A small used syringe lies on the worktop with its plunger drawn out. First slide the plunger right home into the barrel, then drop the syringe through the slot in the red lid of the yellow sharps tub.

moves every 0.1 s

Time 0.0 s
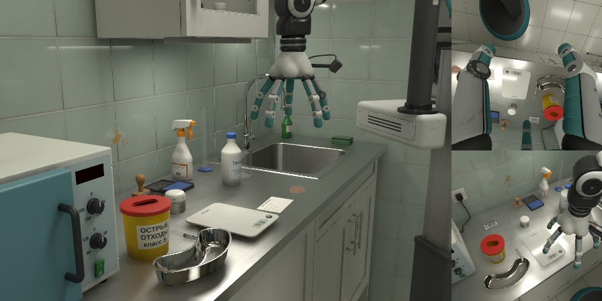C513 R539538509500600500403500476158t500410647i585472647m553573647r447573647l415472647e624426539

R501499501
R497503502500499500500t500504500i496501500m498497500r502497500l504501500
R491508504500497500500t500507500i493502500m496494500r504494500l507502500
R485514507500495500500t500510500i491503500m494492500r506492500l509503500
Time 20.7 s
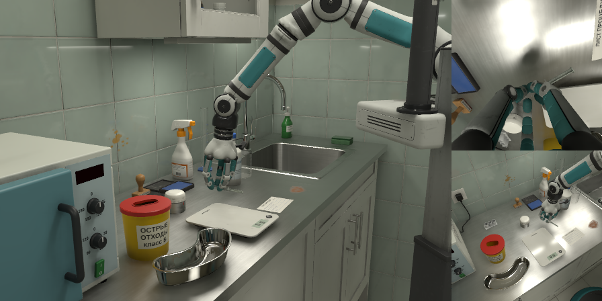C513 R492602583484599501486499401019t500495647i511497648m512520647r487520647l488497648e574470567

R475472462501497515500t500503497i495504496
R474473462501496515500i495504497l505503497
R474474461501496515500
R474475461501496515500
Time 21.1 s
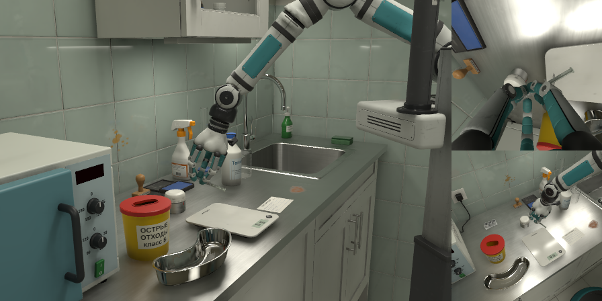C513 R482592568465594501491498400019t500494646i511497648m512520647r487520647l488497647e577462558

R473475461501496515500
R474476461500496515500i496504497l504503497
R473476461500496516500
R473477461500496516500
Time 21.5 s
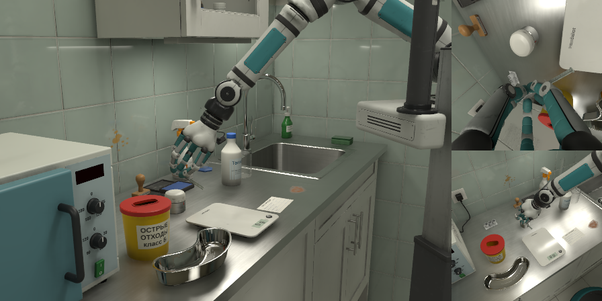C513 R467580549442582499498498400019t500494645i511497648m512520647r487520647l488497647e578459550

R473477461500495516500l504504497
R473477461500495517500
R474477460500495517500t500503498
R474478459499496516500i497504497
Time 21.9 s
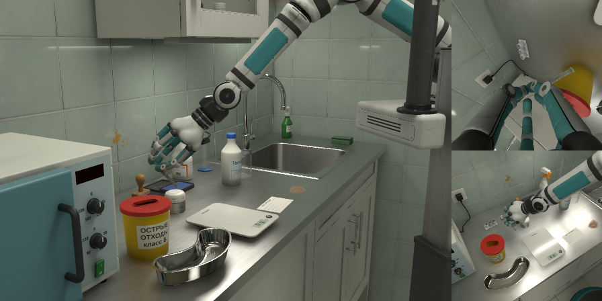C513 R455570532425566495506498400019t500494645i511497647m512520647r487520647l488497647e578460543

R474480459499496516500
R473483460499495517500
R475486462499495516500l503504498
R479489466499496514500i497505498
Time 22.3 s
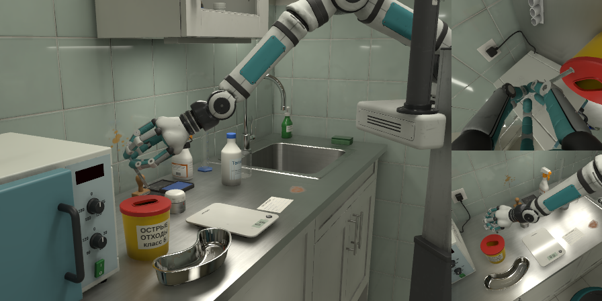C513 R442563514412547488513499401019t500494645i512497647m512520647r487520647l488497647e575466536

R484495472499497512500
R490501478499497510500
R495503487499498506500t500502498
R499502495i498505498
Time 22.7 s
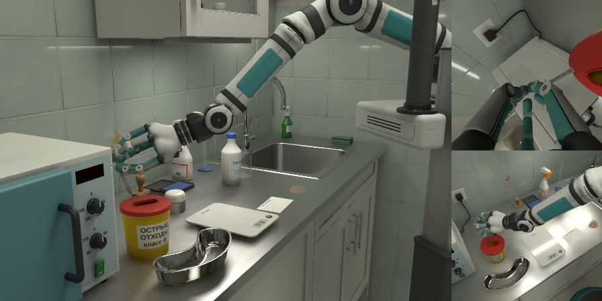C513 R438563506408536485516500401019t500494645i512497647m512520647r487520647l488497647e572473532

R501499499500499501500
Rl502504498
hold
hold
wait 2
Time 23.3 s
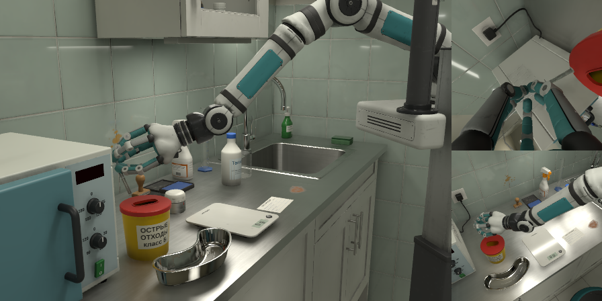C513 R438563506408536484517500401020t500494645i512497647m512520647r487520647l488497647e572474532

hold
hold
hold
hold
hold
hold
hold
hold
hold
hold
hold
Rl501504498
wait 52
R504504503
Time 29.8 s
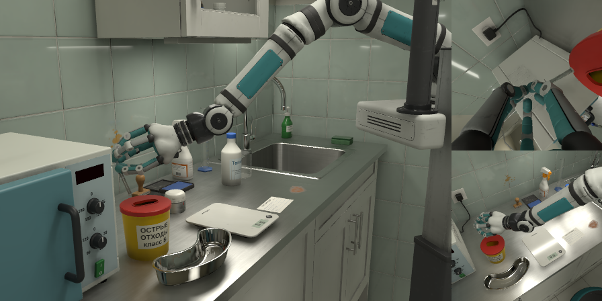C513 R438563506408536484517500401019t500494644i512497647m512520647r487520647l487497647e572474532

R506509504
R506511504
R505510502
R505511501
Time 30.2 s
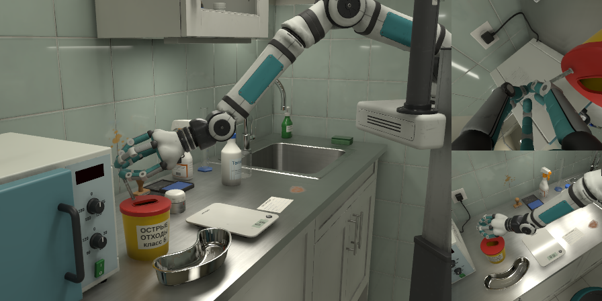C513 R440568507408536484517500401019t500494644i512497647m512520647r487520647l487497647e571475532

R506512501
R506511501
R506511501
R505510501
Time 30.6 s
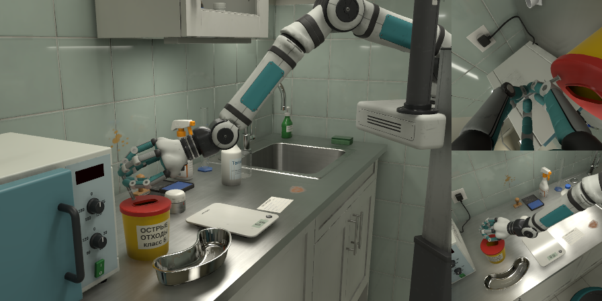C513 R442573507408536484517500401019t500494644i512497647m512520647r487520647l487497647e570478532

R504507501
R503505501
R503503501
hold
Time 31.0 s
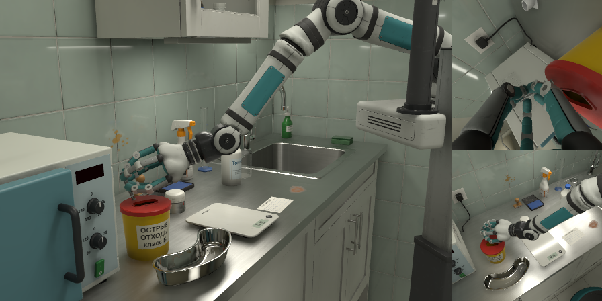C513 R443575507408535484517500401019t500494644i512497647m511520647r487520647l487497647e570479532

hold
hold
Rl503504498
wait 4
Rl504504498
hold
hold
hold
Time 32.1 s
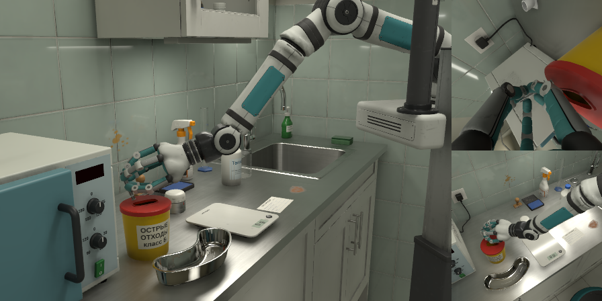C513 R443575507408535484517500401019t500494644i512497647m511520647r487520647l487497647e570479532

hold
hold
hold
hold
Rl504504498
hold
hold
Rl505504497
hold
hold
hold
hold
hold
hold
hold
hold
hold
hold
hold
hold
hold
Rl506503497
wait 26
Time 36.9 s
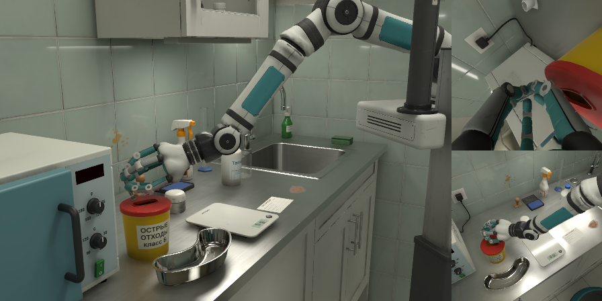C513 R443575507408535484517500401019t500494644i512497647m511520647r487520647l487496647e570479532

R502496500
R504491499
R510489497
R517491494
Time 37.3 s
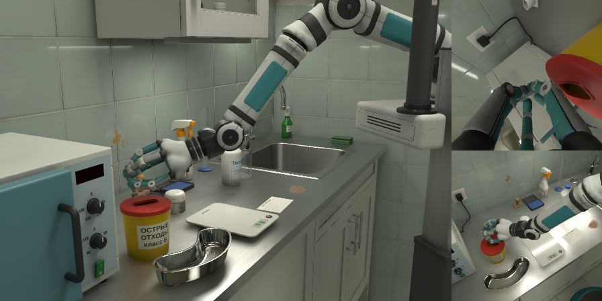C513 R446573506408536484517500401019t500494644i512497647m512520647r487520647l488496647e571476532

R521496492
R521499493
R515503495
R507505498
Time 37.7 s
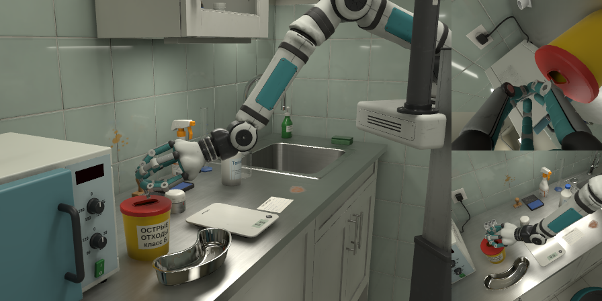C513 R453573503408536484517500401019t500494644i512497647m512520647r487520647l488496647e574471529

R503506500
R501504501
Rl505504497
hold
hold
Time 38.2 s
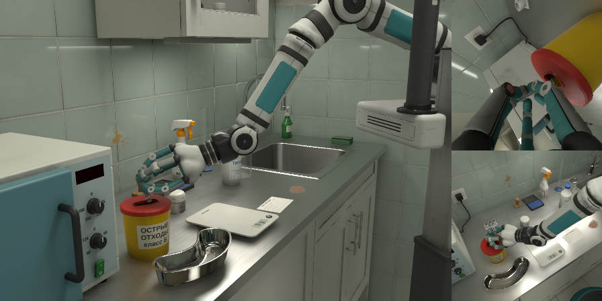C513 R453575503408536484517500401019t500494644i512497647m512520647r487520647l488496647e573473529

hold
hold
R501499501
R501499502
hold
Rl504504497
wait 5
Rt500502498l504504498
Rt500498499i501504499m499495497r501495498l501503498
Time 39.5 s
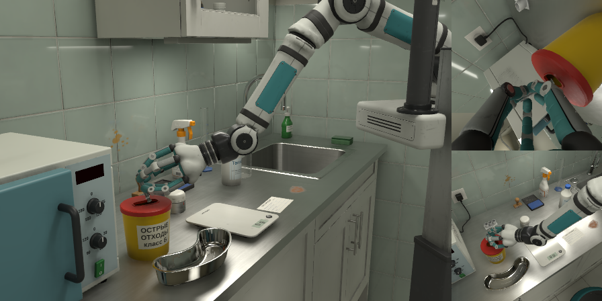C513 R453575504408536484517500401019t500494644i512497647m512520647r487520647l488496647e573473529

Rt500486501i511500501m502499499r499499499l491500500
Rt500482500i521497501m505503499r496503500l482497500
Rt500480500i520496501m505503500r495504500l481496501
Rt500485500i515495499m505503500r495504500l484496500
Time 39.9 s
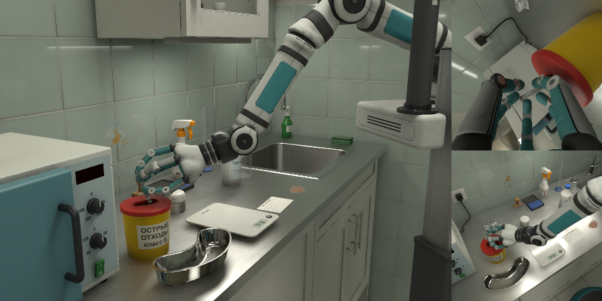C513 R453575504408536484517500401032t500480644i524496648m514522646r486521646l478495647e573473529

Rt500491501i505497499r498502500l493497500
Rt500497502i500498500m501501500l499499500
Ri497500500l502500500
Ri497500500l503500500
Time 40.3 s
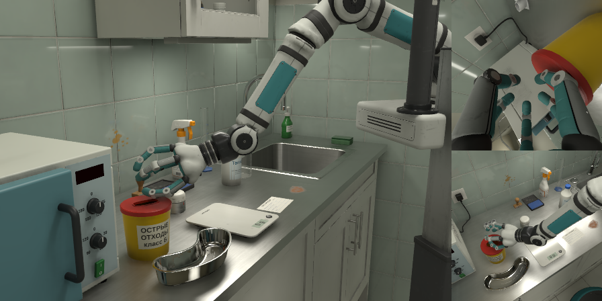C513 R453575504408536484517500401044t500469646i532492647m518524647r482524646l468492647e573473529

hold
Rt500501500i498499500
Rt500498500i501499500m501502500r499502500l499499500
R501495500t500495500i504498500m503505500r497505500l495498500
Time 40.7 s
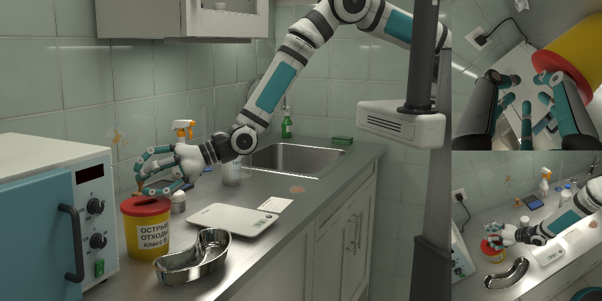C513 R453575504408536484517500401044t500469646i530491647m518524647r482524647l470491647e573473529

R502491500t500492500i508497499m505507500r495507500l492497500
R505484501t500490500i510496499m506509500r494509500l490496500
R509478503m505507500r495507500
R516472505
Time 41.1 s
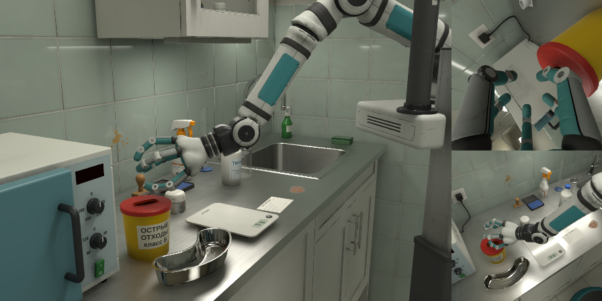C513 R455569504408536484517500401065t500459646i539488646m524533647r477533647l461488647e576467530

R522470506
R525471507
R527475507
R523480506
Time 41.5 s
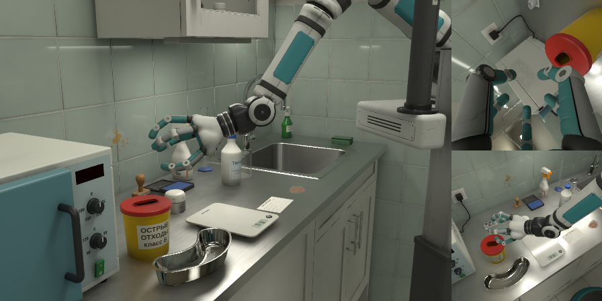C513 R465557507408536484517500401069t500458646i541487646m525535647r475535647l459487647e584454532

R517485505
R510491503
hold
hold
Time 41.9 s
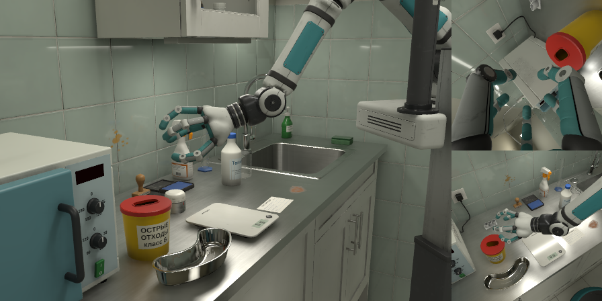C513 R469553508408536484517500401069t500458646i541487646m525535647r475535647l459487647e588450533

hold
hold
R502498501
hold
hold
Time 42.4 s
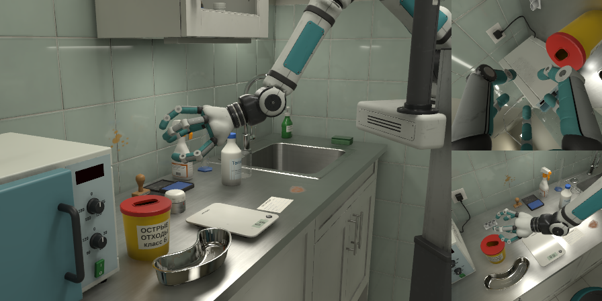C513 R470553508408536484517500401069t500458646i541487646m525535647r475535647l459487647e588449533

hold
hold
hold
hold
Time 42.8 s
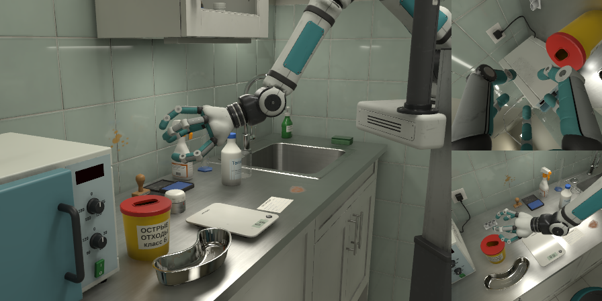C513 R469553508408536484517500401069t500458646i541487646m525535647r475535647l459487647e588449533

hold
hold
hold
hold
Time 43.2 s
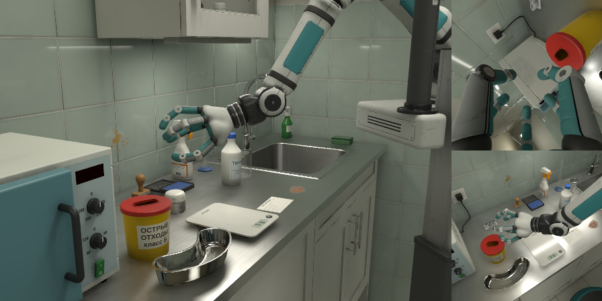C513 R469553508408536484517500401069t500458646i541487646m525535647r475535647l459487647e588449533

done
